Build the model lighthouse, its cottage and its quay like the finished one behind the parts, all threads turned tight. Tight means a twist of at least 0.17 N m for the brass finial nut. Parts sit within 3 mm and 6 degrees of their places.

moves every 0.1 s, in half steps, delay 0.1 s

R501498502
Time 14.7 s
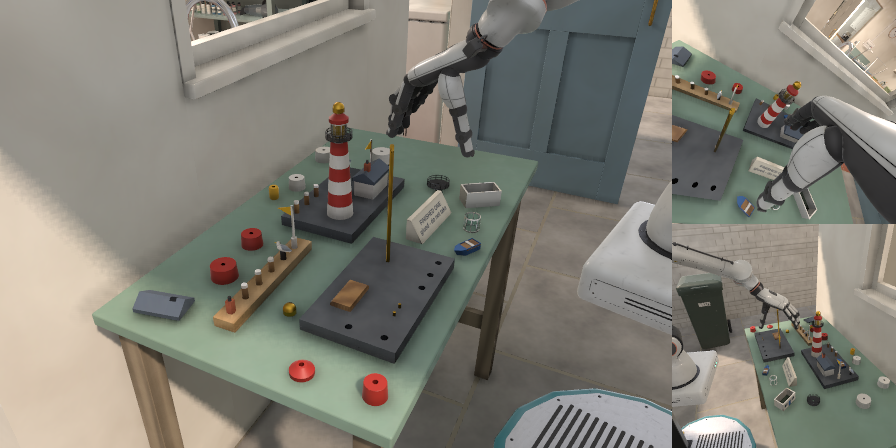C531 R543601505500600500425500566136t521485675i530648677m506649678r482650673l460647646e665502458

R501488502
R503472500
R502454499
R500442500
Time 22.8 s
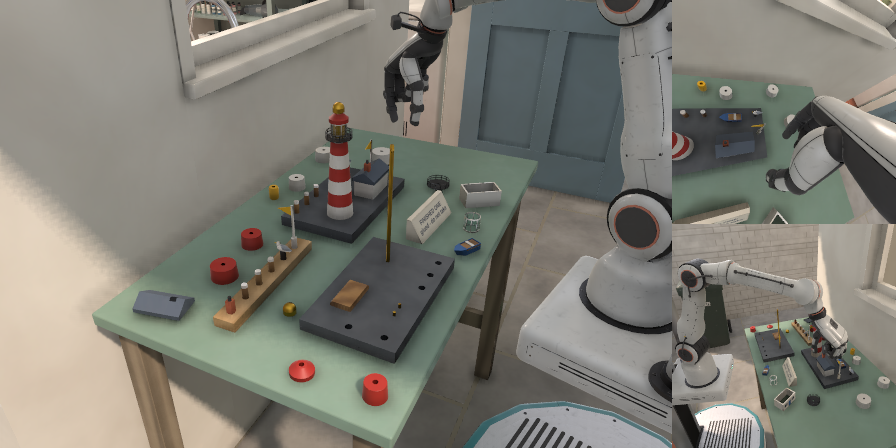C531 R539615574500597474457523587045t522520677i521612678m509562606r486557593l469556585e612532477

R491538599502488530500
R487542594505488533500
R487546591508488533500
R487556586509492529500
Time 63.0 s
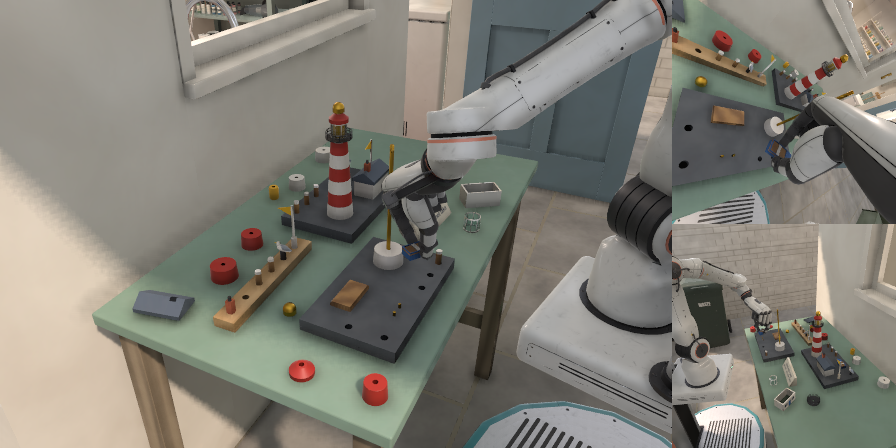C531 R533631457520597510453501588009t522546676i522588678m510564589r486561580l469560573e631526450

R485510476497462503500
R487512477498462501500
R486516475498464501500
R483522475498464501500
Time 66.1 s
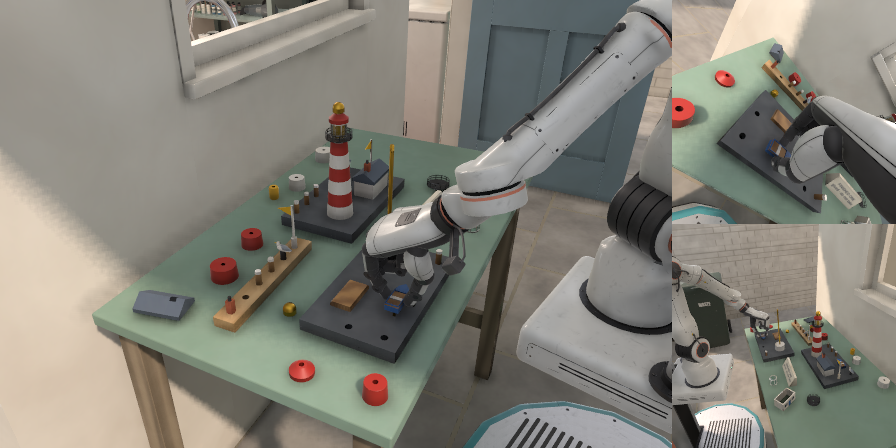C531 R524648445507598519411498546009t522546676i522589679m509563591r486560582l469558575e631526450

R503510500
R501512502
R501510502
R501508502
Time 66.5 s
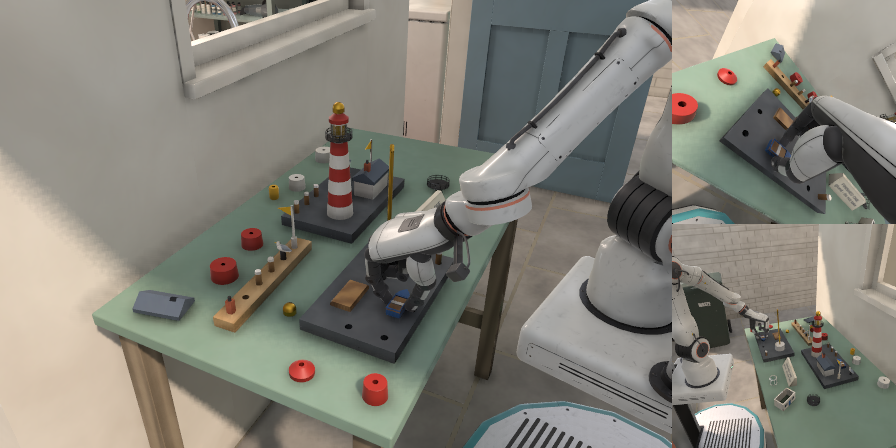C531 R525651445506598519411497545009t522546676i522589679m509563591r486560582l469558575e631526450

R501504502
R501502502
R501498502t500506498i501492498
Rr499501499l500500499
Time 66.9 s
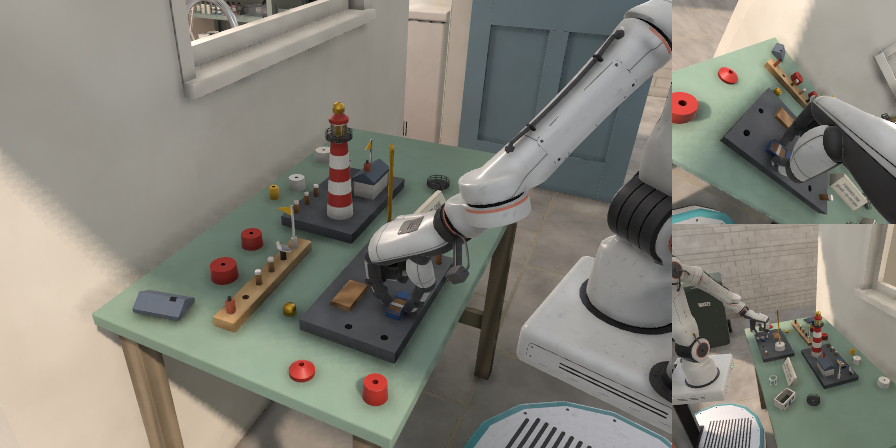C531 R525651445506598519411497545009t522546676i521589679m509563591r486560582l469558575e630526450

Rm500501500
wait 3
Rt500503499i501496499
Rt501500500i500499500
Rt500499500i500501500
Rt500498500i499502500
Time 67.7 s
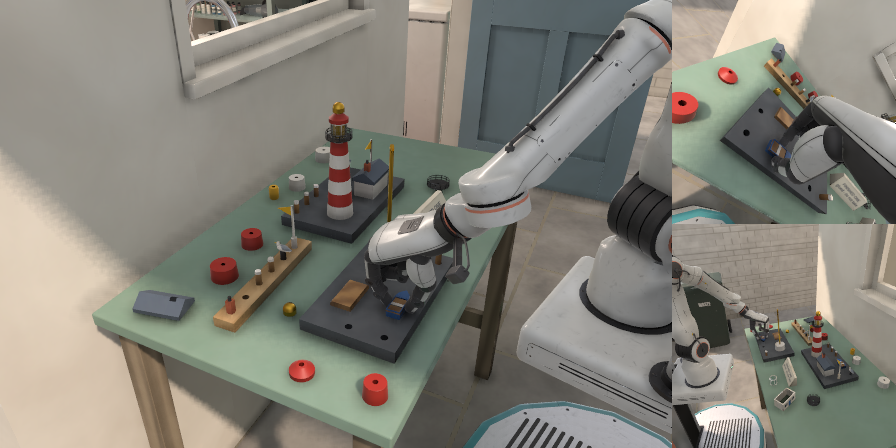C531 R525651445506598519411497545010t522545676i522589679m509564591r485561581l469558574e630526450

Rt500498500i500502500
Rt500497500i500503500
Rt500494500i500506499m500500503r500499502l500499502
Rm500496506l500499505
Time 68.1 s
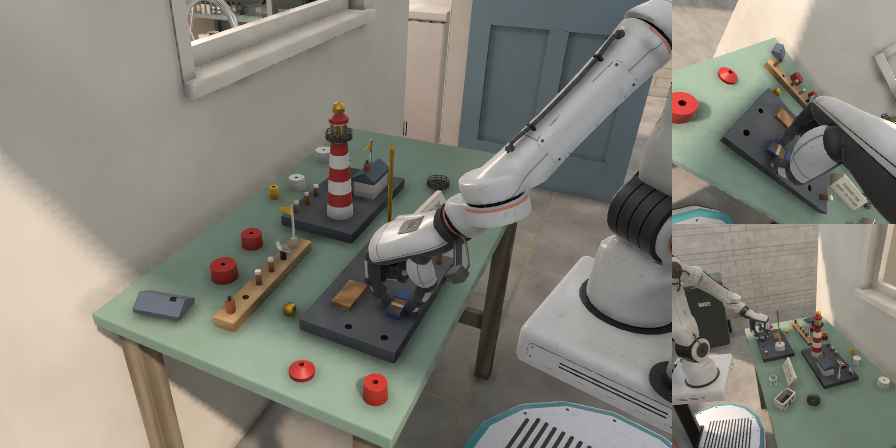C531 R525651445506598519411497545014t522543676i522592679m509564591r485561581l469558574e630526450

Ri500503500m500497507r501496506l501499504
Rt500498500m500500504r501496506l502497505
R501492502i500499500m500500503r500496505l502498505
R501478502m500500503r500500503l501498504
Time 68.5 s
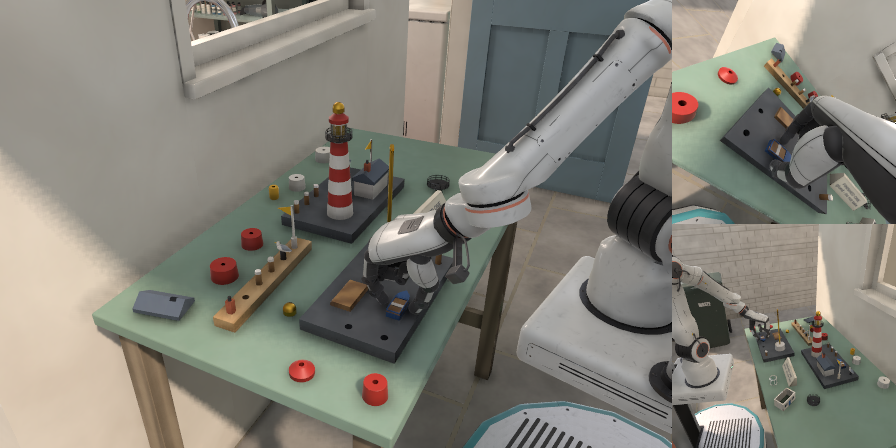C531 R525651445506598519411497545020t522538676i522597678m509561598r486556587l469556579e630526450

R501466502m500500503r500500503
R501464502m500500503l500500502
R501474502m499500503r500501502
R501486502m499500503r500501502l500501502
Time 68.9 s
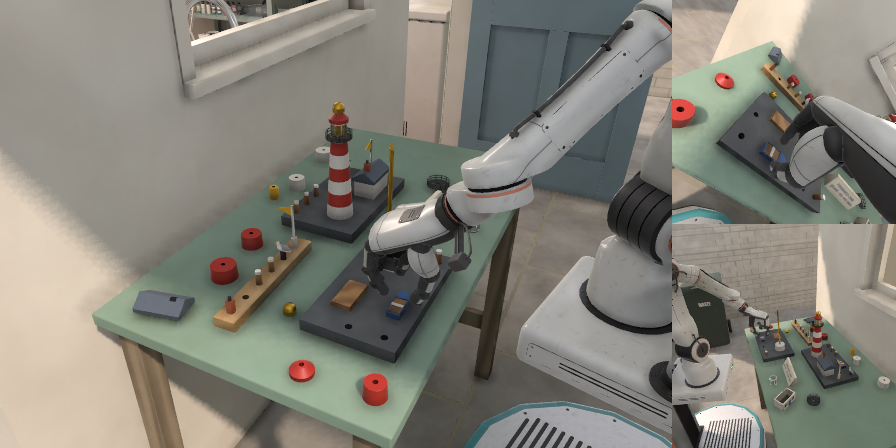C531 R525646445506598519411497545020t522537676i522596678m509561601r486555591l470554583e634527452

Rm500501503
Rr499501502
Rm500501502
R494492505t500498501i500502500
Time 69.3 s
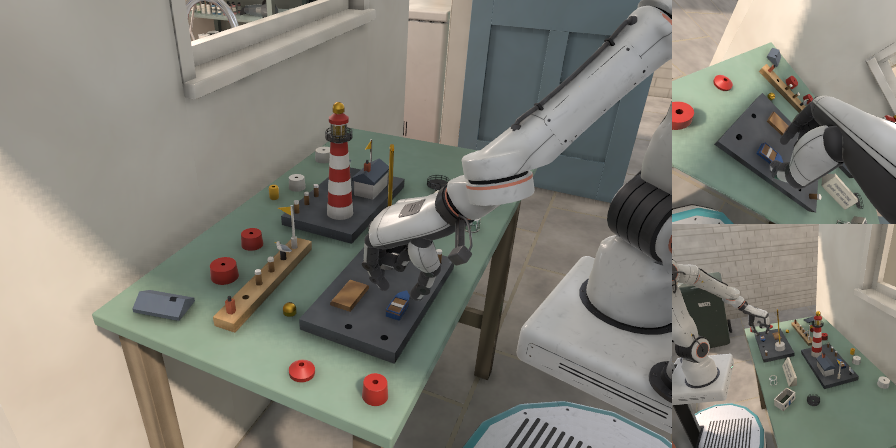C531 R525644445506598519411497545020t522537676i522597678m509561604r486557593l469555585e635527452

R481478512500502500500
R462470523500504500500
R441474536501504502500
R425480545501506502500
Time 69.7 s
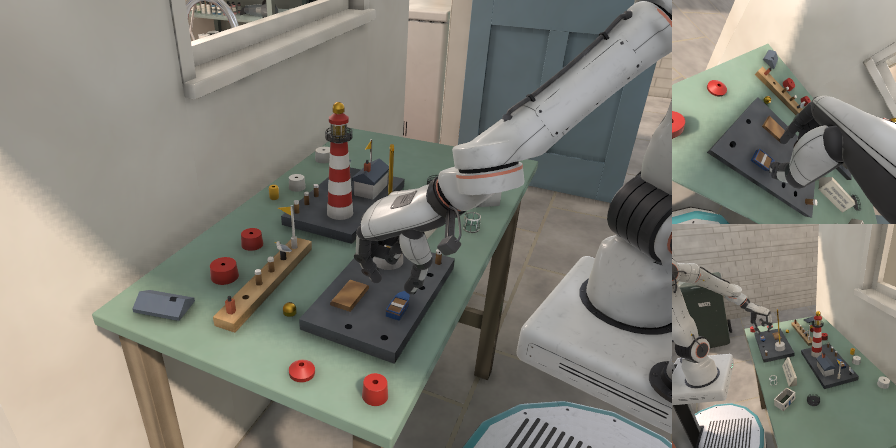C531 R520640447507598519412497546024t521535677i522598678m509562606r486557594l469556585e634526451

R419486547501508502500
R413488550500508503500
R412492551501506504500
R415494551503506503500
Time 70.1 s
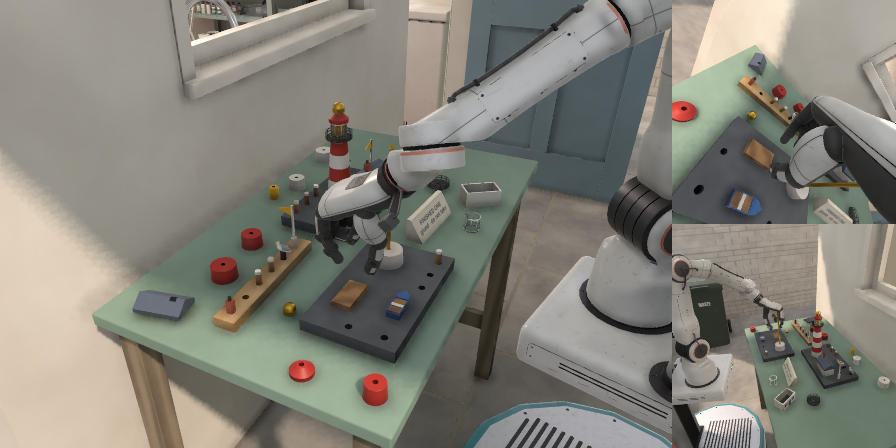C531 R503637457508598518414498551024t521535677i522598678m509562606r486557594l469556585e620527448

R413496553503506503500
R413498550503508503500
R413502550504508505500
R419508547504506505500
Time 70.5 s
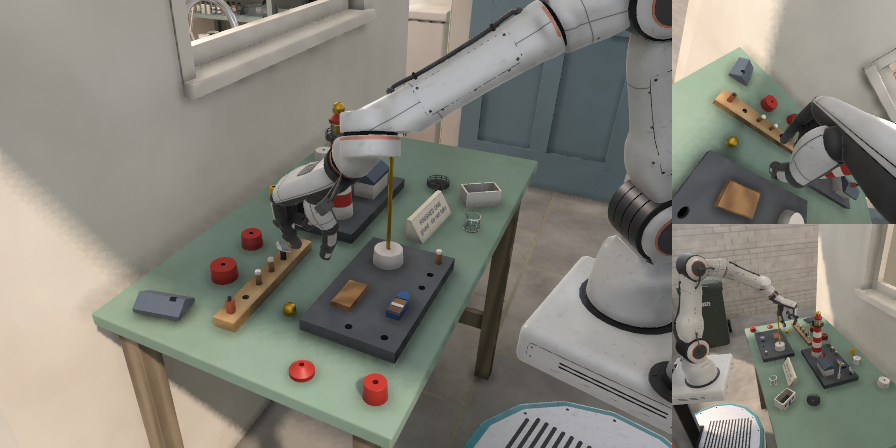C531 R483636468509598518417497555024t521535677i522598678m509562606r486557594l469556585e602531448

R425514545501504504500
R444520533
R468526521
R487522506
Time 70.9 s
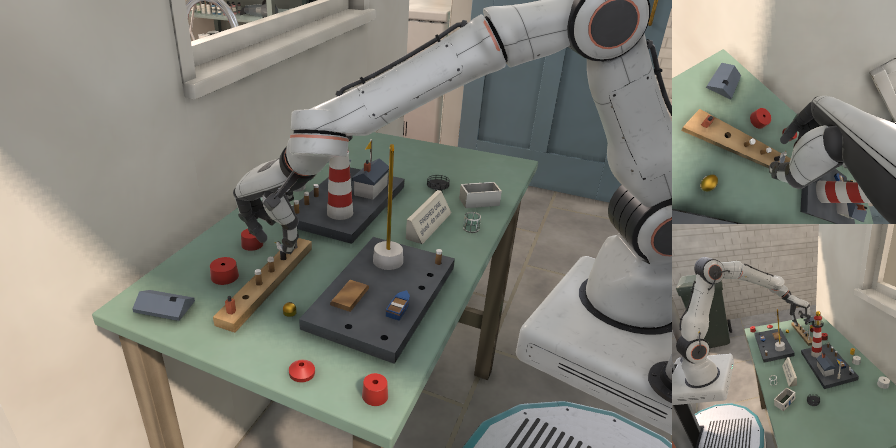C531 R467640477509598518419497558024t521535677i522598678m509562606r486557594l469556585e587537450

R497512500
hold
R503498500
hold
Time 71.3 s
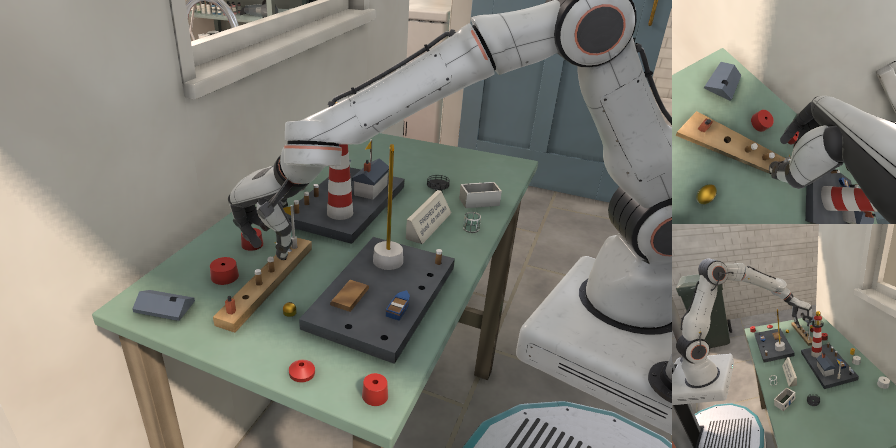C531 R465643478508598519419495558024t521535677i522598678m509562606r486557594l469556585e585539450

hold
hold
R504498499
hold
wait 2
